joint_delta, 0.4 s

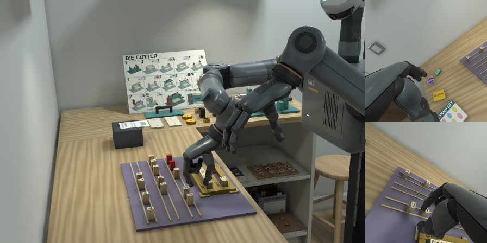R joints 83 32 -70 92 -129 94 -86, 547 48 891, 0 1 -100, 94 -34 0, 13, tips 16 26 124, 25 66 125, 6 44 75, -13 40 66. L joints 26 80 10 125 79 -96 40, 504 337 1111, 0 0 -100, -100 0 0, 96, tips 17 13 122, 29 -106 123, 6 -107 125, -18 -107 121. Torso joints 565. Camera 875 1169 1449, -24 -92 -31, -96 26 -4

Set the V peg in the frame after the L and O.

R509457501411491472464500t500500500i500500500m500500500r500500500 L501500500500501500500500
